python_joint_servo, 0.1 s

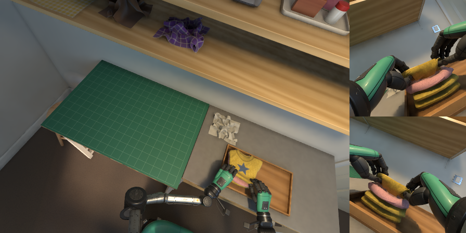R joints 0 33 -9 118 15 -8 24, 553 -175 93, 75 36 -55, 56 8 82, 1, tips 19 45 122, 20 63 126, 3 59 125, -12 54 122, -27 56 109. L joints 56 30 -80 103 -46 -48 107, 572 -69 92, 72 -43 -54, -55 11 -83, 2, tips 17 -44 121, 21 -62 126, 4 -60 125, -13 -55 121, -28 -57 109. Torso joints 228. Base. Camera 248 260 1007, 49 8 -87, 36 -93 12
right.servo_j([-0.004, 0.577, -0.154, 2.057, 0.266, -0.135, 0.419])
right.gripper.move(0.001)
right.move_thumb(0.019, 0.045, 0.122)
right.move_index(0.020, 0.063, 0.126)
right.move_middle(0.003, 0.059, 0.125)
right.move_ring(-0.012, 0.054, 0.122)
right.move_little(-0.027, 0.056, 0.109)
left.servo_j([0.983, 0.520, -1.404, 1.800, -0.804, -0.837, 1.874])
left.gripper.move(0.002)
left.move_thumb(0.017, -0.044, 0.121)
left.move_index(0.021, -0.062, 0.126)
left.move_middle(0.004, -0.060, 0.125)
left.move_ring(-0.013, -0.055, 0.121)
left.move_little(-0.028, -0.057, 0.109)
torso.move(0.228)
base.move(0.000, 0.000, 0.000)

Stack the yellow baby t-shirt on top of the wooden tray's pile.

right.servo_j([-0.015, 0.575, -0.150, 2.065, 0.263, -0.134, 0.417])
right.gripper.move(0.000)
right.move_thumb(0.018, 0.062, 0.114)
right.move_index(0.020, 0.046, 0.120)
right.move_middle(0.004, 0.054, 0.123)
left.servo_j([0.978, 0.523, -1.405, 1.808, -0.809, -0.842, 1.873])
left.gripper.move(0.000)
left.move_thumb(0.018, -0.059, 0.114)
left.move_index(0.020, -0.046, 0.120)
left.move_middle(0.004, -0.053, 0.122)
left.move_ring(-0.013, -0.054, 0.121)
